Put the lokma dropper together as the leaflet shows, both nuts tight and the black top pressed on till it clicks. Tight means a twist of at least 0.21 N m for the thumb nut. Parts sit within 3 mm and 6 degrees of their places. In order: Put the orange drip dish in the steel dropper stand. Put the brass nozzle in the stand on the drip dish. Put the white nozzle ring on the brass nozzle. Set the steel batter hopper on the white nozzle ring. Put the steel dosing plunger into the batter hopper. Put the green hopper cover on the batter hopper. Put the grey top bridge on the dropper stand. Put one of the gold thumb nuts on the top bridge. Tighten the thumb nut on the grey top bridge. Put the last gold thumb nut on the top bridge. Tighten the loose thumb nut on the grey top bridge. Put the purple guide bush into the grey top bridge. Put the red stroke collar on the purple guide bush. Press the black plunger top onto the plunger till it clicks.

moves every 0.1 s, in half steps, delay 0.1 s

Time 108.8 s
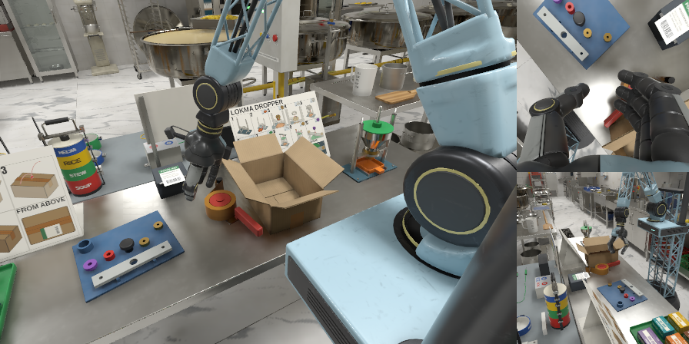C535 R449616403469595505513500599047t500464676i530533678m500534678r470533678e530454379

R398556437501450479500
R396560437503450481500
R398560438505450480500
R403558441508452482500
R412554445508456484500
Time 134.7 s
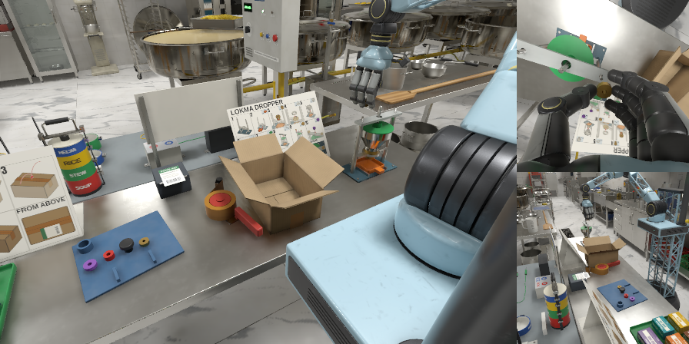C535 R591589489494600494430491430024t500478675i530516676m500525679r470515676e640482394

hold
hold
R502512500502500501500
R502526500
R502532500500500502500i500499500m500489497
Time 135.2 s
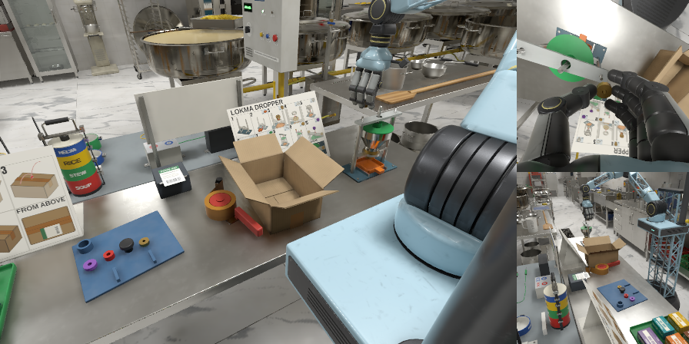C535 R591591489493600495429492430024t500478675i530516676m500525679r470515676e641483395

R500532502500500502500
R502526500
R502518500502500501500
R500514500
R500514500
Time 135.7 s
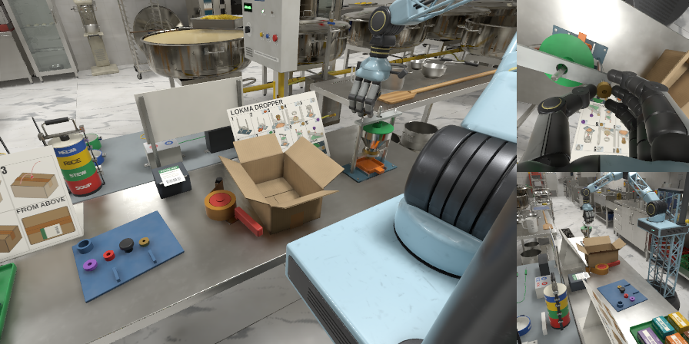C535 R591598490492600496430491429024t500478675i530515676m500525679r470515676e642485396

hold
hold
hold
R500504500
R500508500
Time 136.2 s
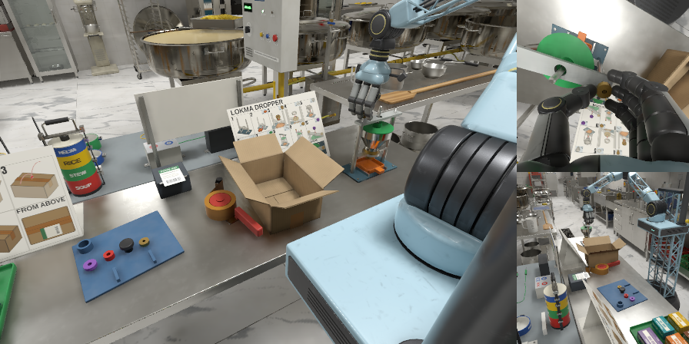C535 R591599490492600496430491429024t500478675i530515676m500525679r470515676e642486397

R500510500
R500510500
hold
hold
hold
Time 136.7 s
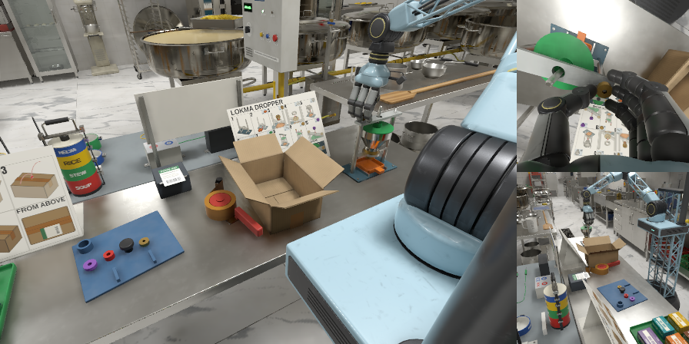C535 R591602490492600496430491429024t500478675i530515676m500526679r470515676e643487397

R500498500500520500500
R501498498500542500500
R501498498500566500500m500488496r500499500e478468487
R501498496500584500500
R501498496500592500500
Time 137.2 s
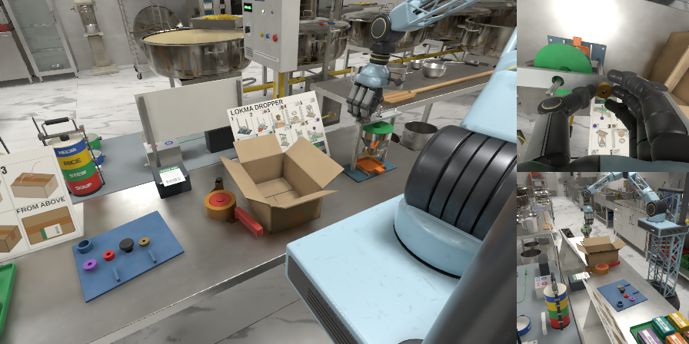C535 R591602489491600498413491452024t500478675i530515676m500525679r470515676e640483396

R499498496500592500500e453454487
R499498496500592500500
R499498496500592500500
R499498496500590500500
R499498496500588500500e441464496
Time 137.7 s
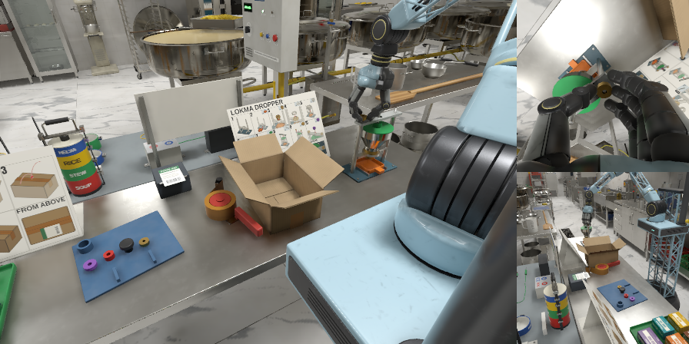C535 R591602489493600505407491535024t500478675i530515676m500525679r470514676e626470393

R497498497500588500500
R497498497500588500500
R495498497500588498500e439476503
R495498497500586498500
R498498499500586500500
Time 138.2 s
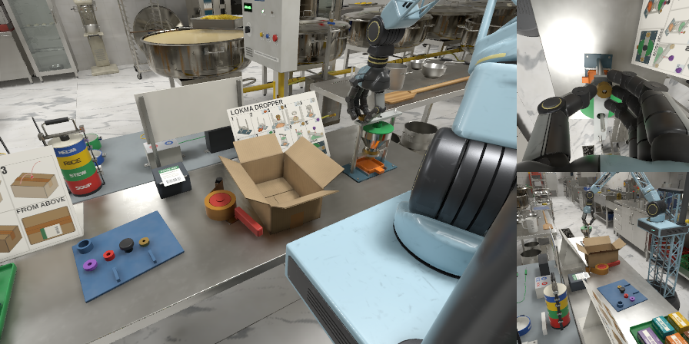C535 R590602488500600509470492595024t500478675i530515676m500525679r470514676e607461393

R496498499500588500500
R496498499500588500500
R496498501500588498500e449494510
R496498501500590498500
R497498503500592500500
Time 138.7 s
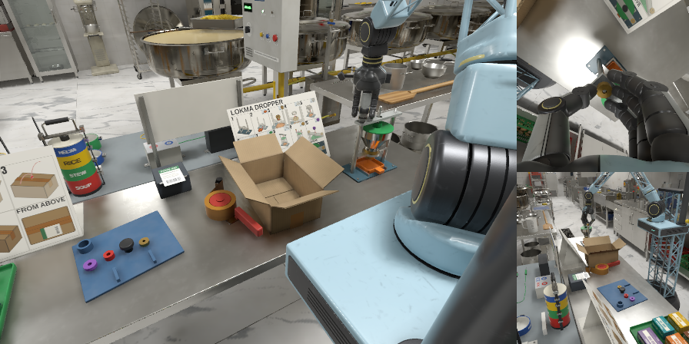C535 R590602488507600506549492587024t500478675i530515676m500525679r470514676e593459396

R497498503500592500500
R499498502500594500500
R499498504500596498500e465506517
R499498504500596498500
R499498504500596500500
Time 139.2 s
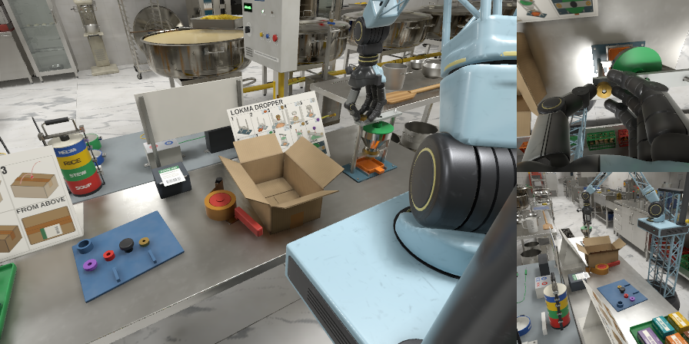C535 R589602489509600499598492517024t500478675i530515676m500525679r470514676e582460401

R501498504500596500500
R501498504500596500500
R503498503500596498500e478508512
R503498503500596498500
R503498503500596500500
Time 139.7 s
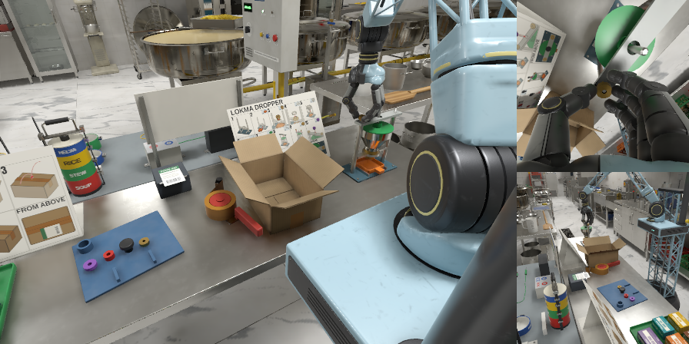C535 R589602490505600492580491441024t500477675i530515676m500525679r470514676e576462404

R502498501500596500500
R504498501500582500500
R502498501500562500500e492502502
R502496501500536500500
Rt500506499
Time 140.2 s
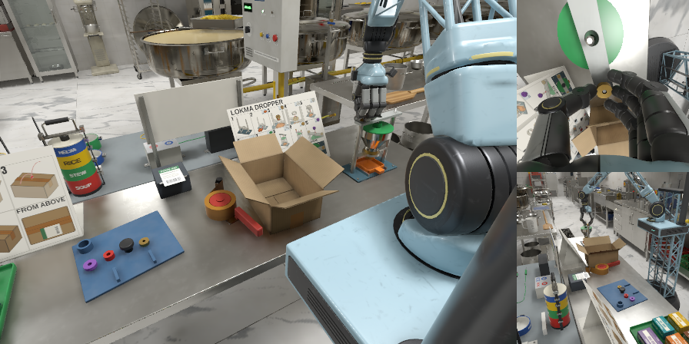C535 R590602490498600491511491401024t500478675i530515676m500525679r470514676e571463406

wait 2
R500498500t500505498
Rt500502499m500495499
Rt500499500m500501500
Ri500501500r500501500
Rt500499500
Rt500499500i500502500m500500499r500502500
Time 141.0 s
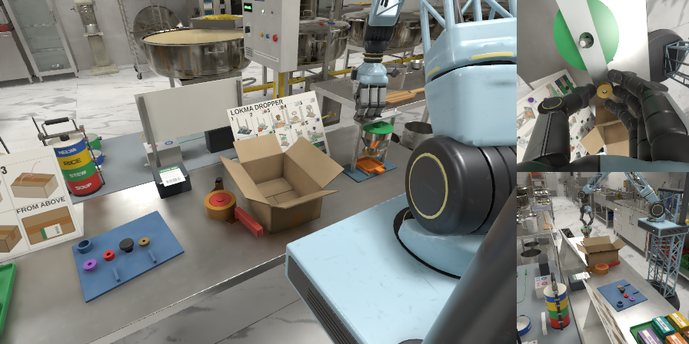C535 R590602490498600491509491401028t500476675i530516676m500528679r470515676e571463406

Rt500498500i500503500m500502500r500503500
Rt500494500i500508501m500505500r500508501
R500500500t500493500i500511501m500506499r500512501
Rm500503499r500511501
Ri500506501m500500499
Rt500498500m500497500
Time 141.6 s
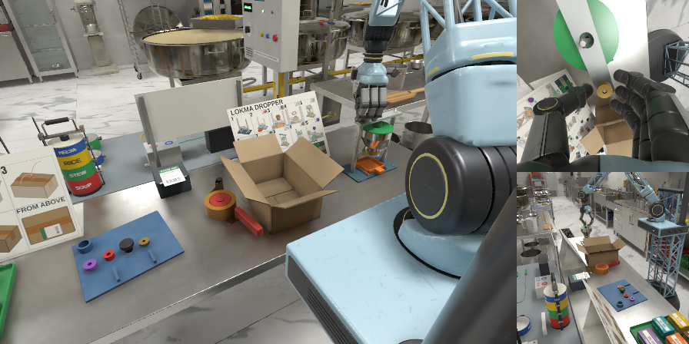C535 R590602490498600491509491401039t500470676i530527677m500532678r470528678e571463406

hold
R500496498508500498500i500501500
R499492494517500496500i500501500
R500490490516486496500
R500494492508464498500
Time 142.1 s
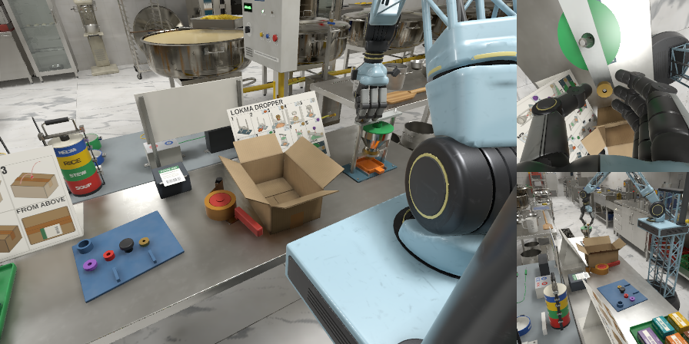C535 R590600489500600499513499401038t500469676i530529678m500530678r470529678e571460401

R500500498500440500500
R500502500500418500500
R500500500500408500500e542498496
R500498500500406500500
R500498502500404502500
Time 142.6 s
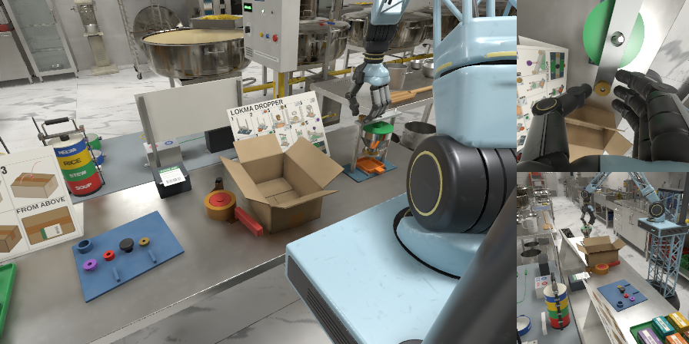C535 R590600489501600500576499435038t500469676i530529678m500530678r470529678e579459399

R500500500500404502500
R500500498500404500500
R500500498500406500500
R500500500500406500500e543504498
R500500500500404500500
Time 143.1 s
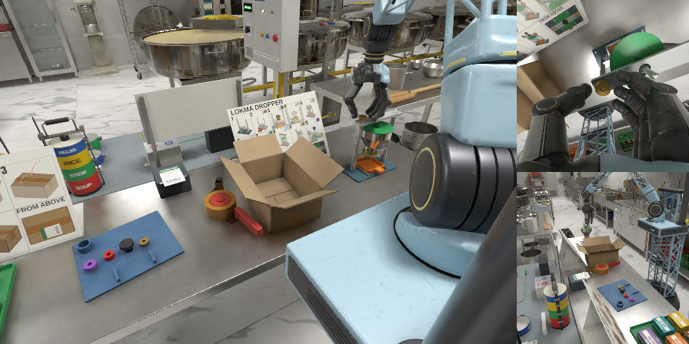C535 R590600489500600500598500519038t500469676i530529678m500530678r470529678e588459398

R502500500500404500500
R500500498498406500500
R500500500498406500500
R500500500500404502500e547510497
R500500500500404502500
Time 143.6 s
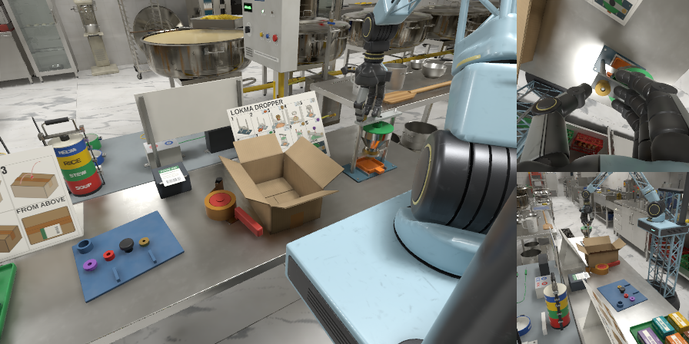C535 R590601489500600500546500589038t500469676i530529678m500530678r470529678e599461397

R502500500500406500500
R498500500500406500500e543514498
R498500500500404500500
R502500500500404500500
R500500500500406500500
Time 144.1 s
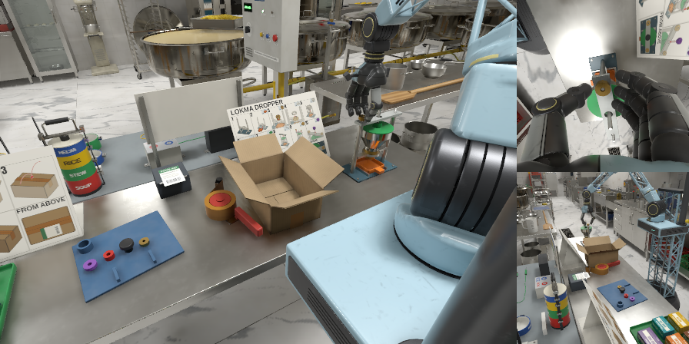C535 R590600489500600500460500591038t500469676i530529678m500530678r470529678e610464397

R500500500500406500500e547520499
R500500498500404500500
R502502500500404500500
R500500500498406500500e548526501
R498500500498406500500
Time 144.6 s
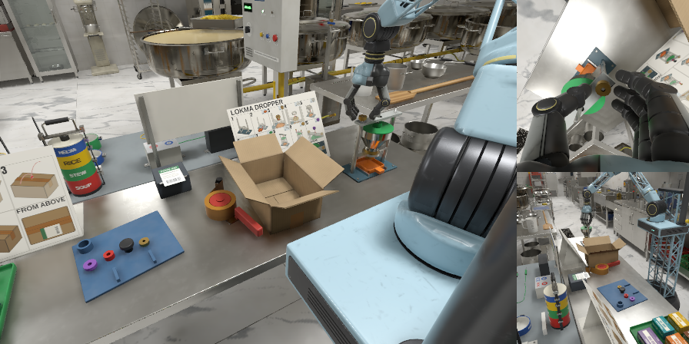C535 R590600489500600500403500526038t500469676i530529678m500530678r470529678e622470396

R500500500500404500500
R498500500500404500500e548530501
R500500498500406500500
R502502500500408500500
R500502500500408500500e544536502
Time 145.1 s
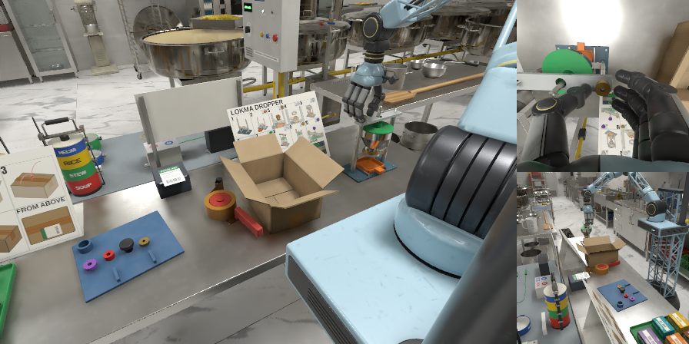C535 R590600489500600500414500449038t500469676i530529678m500530678r470529678e632476396

R498502500500410500500
R500504500500412500500t500501500i500498500m500498500r500499500
R500506500500426500500i500499500m500499500r500500501
R498508500500446500500t500504499i500498499m500498499r500499500e528530504
R500504500500470500500t500502500i500498500m500497500r500498500e517520502
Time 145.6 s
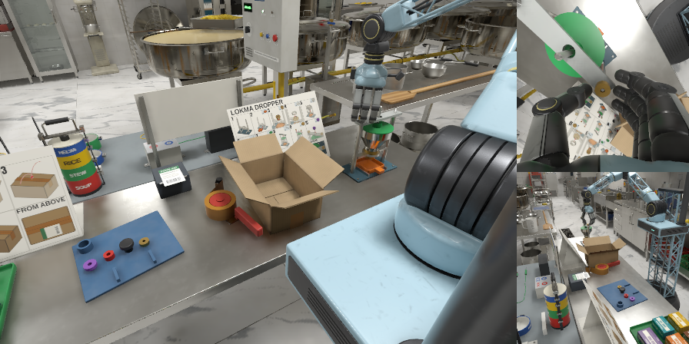C535 R590602489500600500478500403035t500470675i530528678m500528678r470529678e643487397

Rt500504500i500496500m500495500r500495500
hold
Rt500504500i500496500m500495500r500495500
Rt500501500i500496500m500495500r500495500
Ri500501500m500499500r500499500
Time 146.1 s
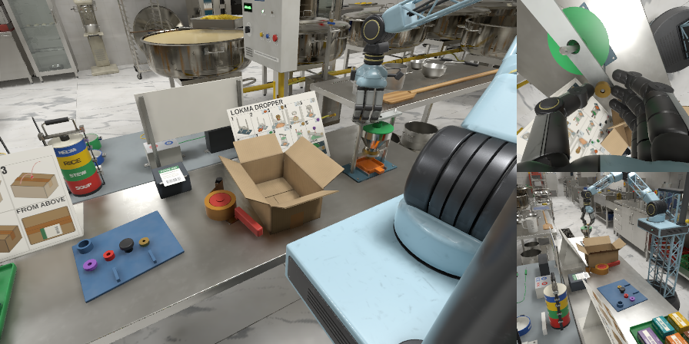C535 R590602489500600500482500402027t500473676i530522678m500524678r470522678e644488397

Rt500503499i500500499m500498499r500500499
Rt500507498i500498499m500496498r500498499
Rt500509497i500496499m500495498r500497499
hold
Rt500508498m500494499r500498500
hold
Ri500499500m500493498r500499500
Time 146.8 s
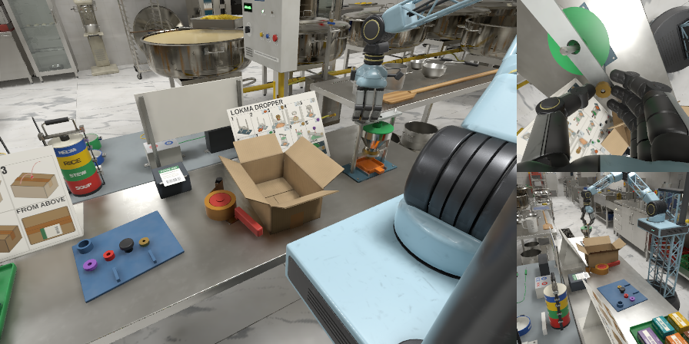C535 R590602489500600500482500402026t500475675i530520677m500524678r470519677e644488397

Rt500508498i500498500r500498500
R500500498500504500500m500492498
R500500498500520500500
R500500498500542500500
R500500498500566500500
R500500498500584500500e467466498
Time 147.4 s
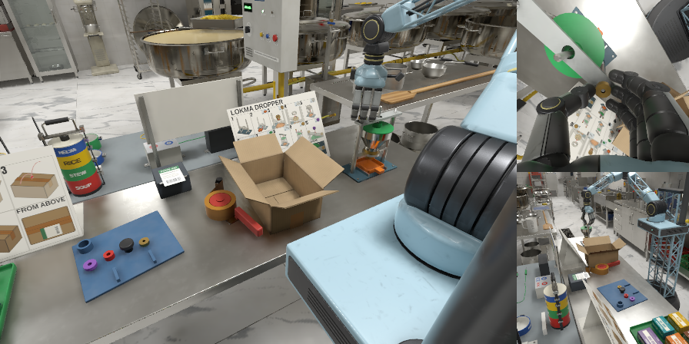C535 R590602489500600500455500411025t500475675i530518677m500524678r470517677e640484397

R500500498500592500500
R500500498500594500500
R498500499500594500500t500509498i500499500m500491498e458468498
R498500499500596500500
R500500498500596500500t500509497m500492498
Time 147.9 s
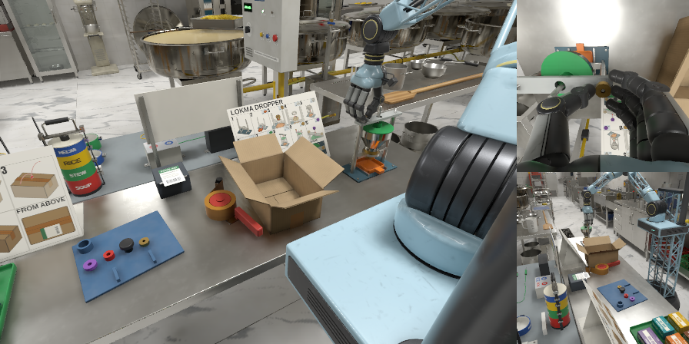C535 R590602489500600500403500477025t500476676i530517677m500524678r470517677e629475397

R498500499500596500500e457472500
R498500500500596500500
R498500500500598500500
R498500500500598500500e455476501
R498500500500596500500m500490497r500499499
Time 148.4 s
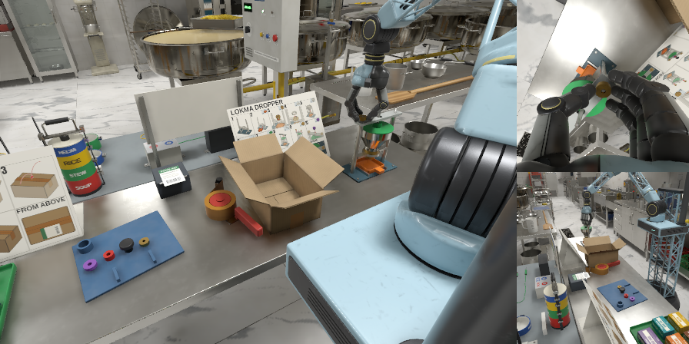C535 R590602489500600500422500563025t500476675i530517677m500524679r470517677e617468397

R498500500500594500500
R498500500500596498500e455482503
R498500500500596498500
R500500502500596500500
R500498502500596500500
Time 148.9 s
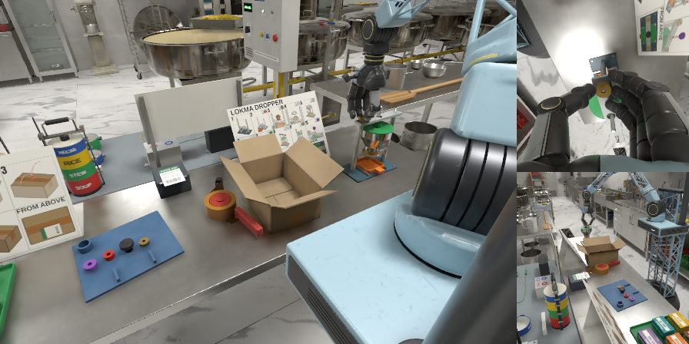C535 R590602489500600500500500600025t500476675i530517677m500524678r470516676e605463398

R500500500500596500500e461490501
R500500502500596500500
R500498502500596500500
R500500502500596498500
R500500500500596498500e464492503
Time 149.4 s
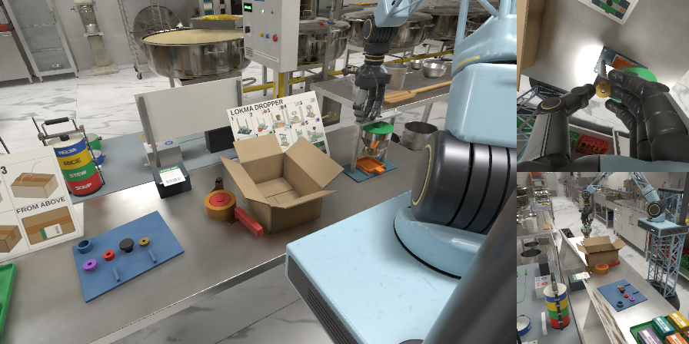C535 R590602489500600500578501562025t500476675i530517677m500524678r470516676e594461399

R502498500500596500500
R502500500500596500500
R500500502500596498500
R502500501500596498500
R502498500500596500500e467498502
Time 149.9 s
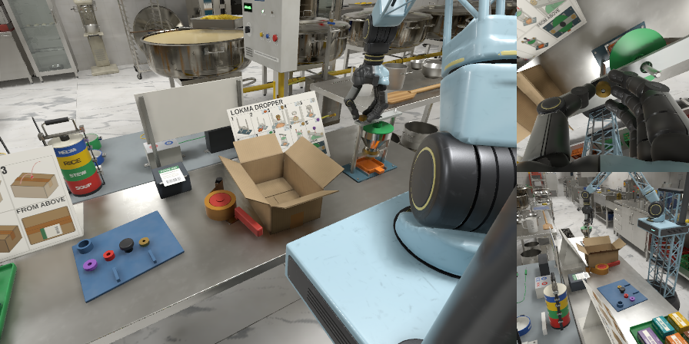C535 R590602489500600499599500486025t500475675i530517677m500524678r470516676e586460400

R502498500500596500500
R502500500500596500500
R502500500500596498500
R502498500500596498500e466500502
R502500500500588498500
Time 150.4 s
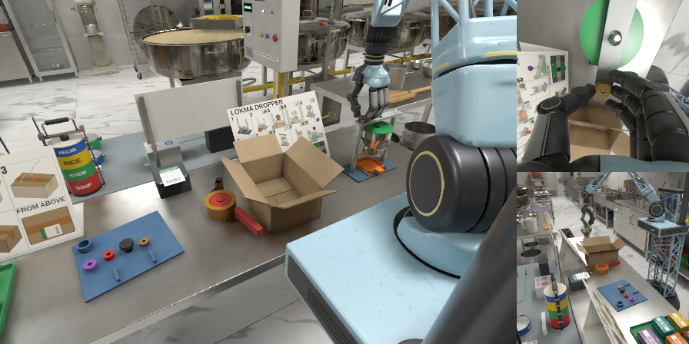C535 R590602489500600500543500410025t500476675i530517677m500524678r470516676e574460401

R502500500500570500500
R500500498500548500500
R501500498500524500500
hold
hold
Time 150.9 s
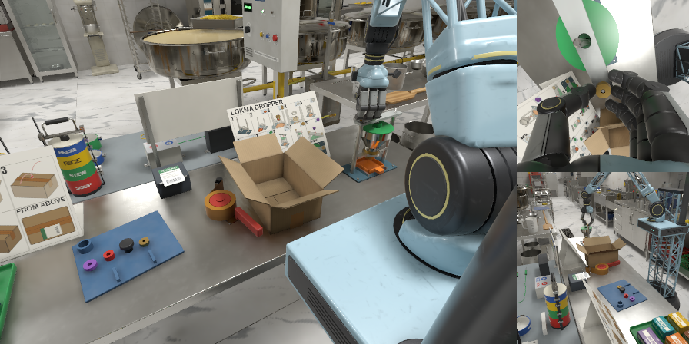C535 R590602489500600500505500400024t500476675i530517677m500524678r470516676e570460401

Rt500507498m500492498
Rt500503499m500497499
Rt500499500m500501500
Ri500501500r500501500
Rt500499500i500502500m500501500r500502500
Rm500501500
Rt500498500i500503500m500502500r500503500
Rt500494500i500508501m500505500r500508501
Rt500493500i500509501r500510501
Rt500495500i500508501
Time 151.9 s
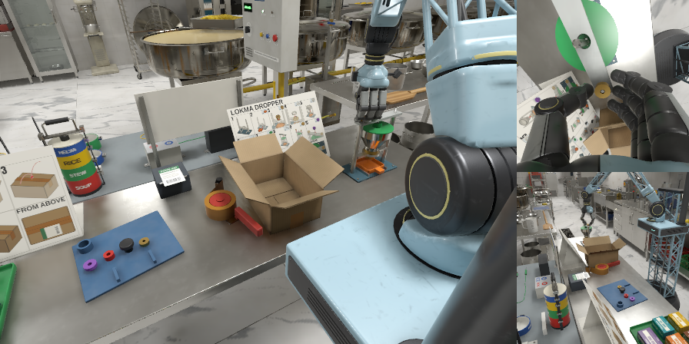C535 R590602489500600500506500400036t500469676i530524677m500529679r470524677e570460401

Rt500499500m500501499r500505501
Rr500503501
R498498500
R498494500
R500490500
R502492500500484500500
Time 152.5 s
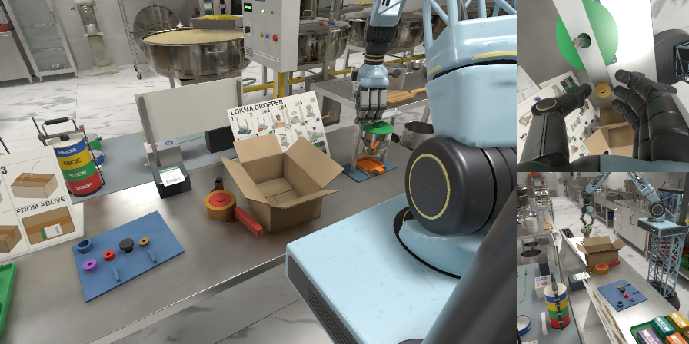C535 R590601489500600500506500400039t500468676i530529678m500530678r470529678e570459401

R500496500500462500500
R500500500500438500500
R500500500500420500500e534498496
R500500500500410500500
R502500500500406500500
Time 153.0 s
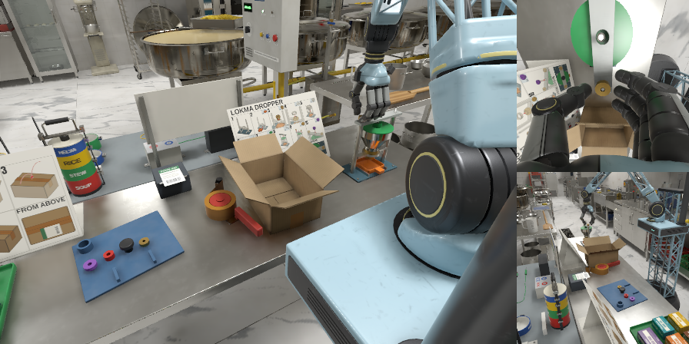C535 R590601489500600500554500416039t500468676i530529678m500530678r470529678e576459400

R500500500500406500500
R500498498500408500500e540500494
R500498500500408500500
R500500500500406502500
R498500500500406502500
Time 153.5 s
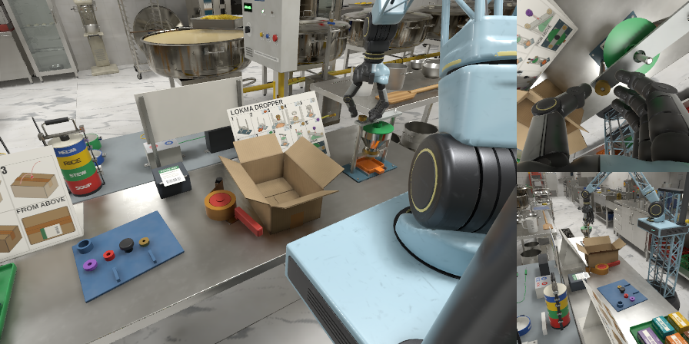C535 R590600489501600500598499479039t500468676i530529678m500530678r470529678e584459399

R500500498500404500500
R500500498500404500500e543506498
R500500500500402500500
R502500500500402500500
R500500500500402500500
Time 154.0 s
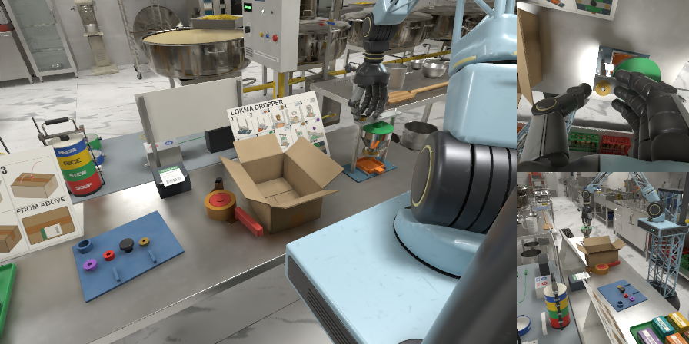C535 R590600489500600500571500571039t500468676i530529678m500530678r470529678e596460398

R498500500498402500500e545512499
R500500500498402500500
R502500500500404502500
R500500498500404502500
R500500500500402500500e547516499
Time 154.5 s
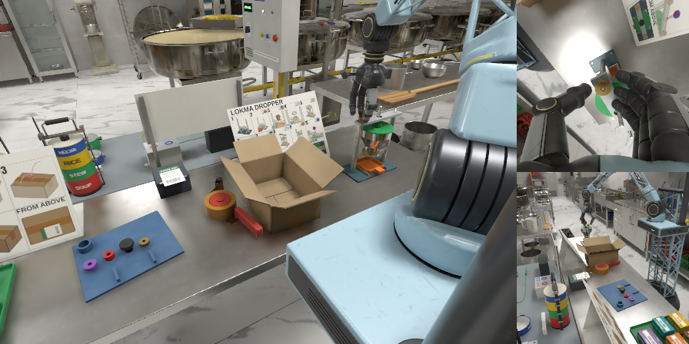C535 R590600489500600500487500599039t500468676i530529678m500530678r470529678e607463397

R500502502500402500500
R502502500500402500500
R500500498500402500500
R498500500500402500500e549526500
R500500502500404500500
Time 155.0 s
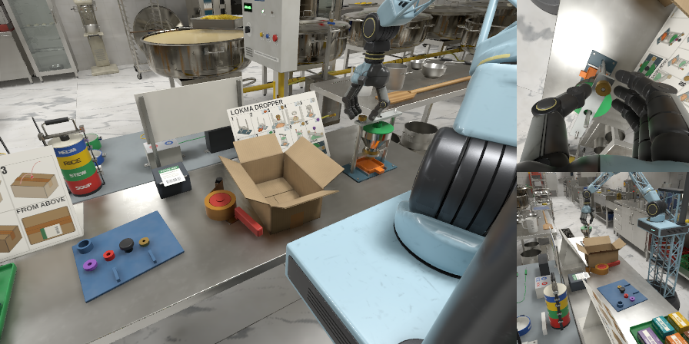C535 R590600489500600500413500550039t500468676i530529678m500530678r470529678e619469396

R500500500500404500500
R498500499500404500500e548528501
R500500498500406500500
R502500500500408500500
R500500500500408500500e544536504
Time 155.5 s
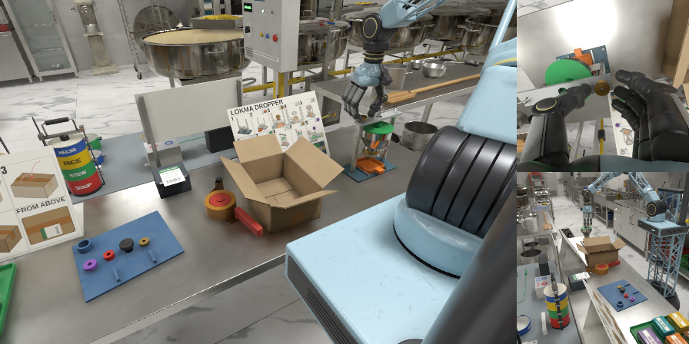C535 R590600489500600500407500464039t500468676i530529678m500530678r470529678e631476396

R498504500500408500500
R500506502500412500500t500502500i500499500m500499500r500498500
R500508500500426500500t500501500i500500501m500499500r500499500
R500508498500448500500t500504499i500498500m500498500r500498500
R498506500500474500500t500503500i500497500m500498500r500497500
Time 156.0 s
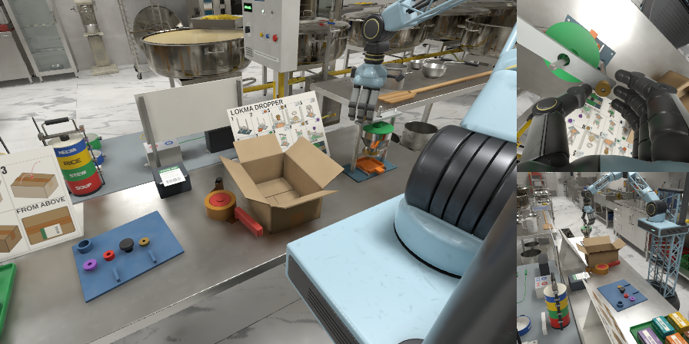C535 R590602489500600500459500409037t500469676i530529678m500529678r470528678e641484397

R500502500500492500500t500504500i500495500m500496500r500495500
Rt500504500i500495500m500496500r500495500
Rt500504500i500495500m500496500r500495500
Rt500499500i500496500m500496500
Rt500499500m500496500
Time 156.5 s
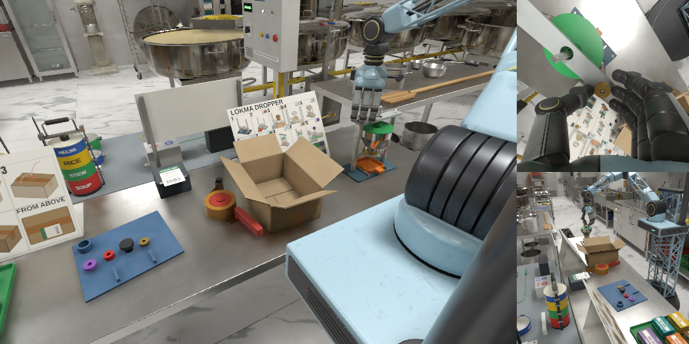C535 R590602489500600500465500406028t500473676i530522678m500524678r470522678e641485397

Rt500502500i500499500m500499500
Rt500507498i500498499m500499499r500498499
Rt500511497i500497499m500497499r500497499
Rr500497499
Ri500497499m500495498r500497499
Rm500494498
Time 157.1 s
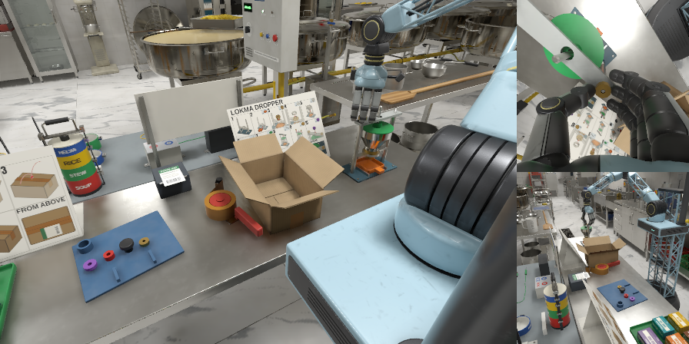C535 R590602489500600500465500406026t500475675i530517677m500524678r470517676e641485397

Rr500498500
Ri500499500
R498498499500504500500e502502500
R498498499500522500500t500509498i500499500e496496499
R500500498500544500500m500493499
R500500498500568500500
R498498499500586500500r500499500
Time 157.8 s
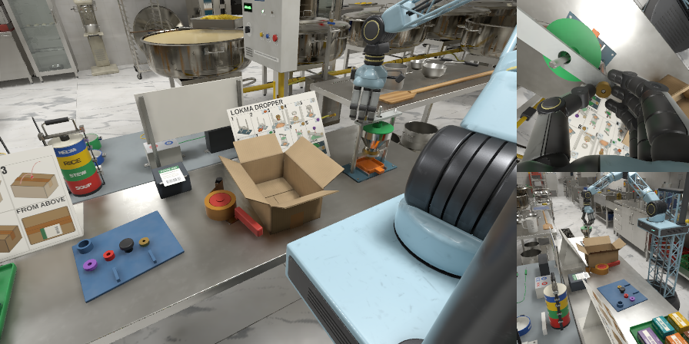C535 R590602489500600500445500417025t500476676i530516677m500525678r470516677e638482397

R498500499500594500500e458466498
R497500497500596500500t500507498r500501500
R499500496500596500500t500506498m500494498r500501500
R498498499500596500500t500505498i500501500e457470500
R498498499498596500500r500501500
